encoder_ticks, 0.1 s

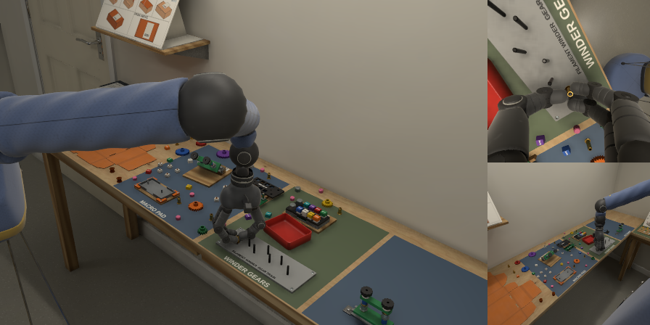R joints 109 41 -126 110 -68 9 -11, 690 -280 820, -9 -5 -99, -97 24 7, 0, tips 0 -13 159, 15 11 160, -15 9 159. Torso joints 643. Base. Camera 224 -1321 1699, 37 79 -49, 91 -42 1
3283,2509,612,3298,1278,2145,1928,0,0,-13,159,15,11,160,-15,9,159,643,0,0,2048

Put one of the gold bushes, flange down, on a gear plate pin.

3276,2508,611,3295,1282,2140,1926,0,0,-11,158,15,8,158,-15,9,159,643,0,0,2048
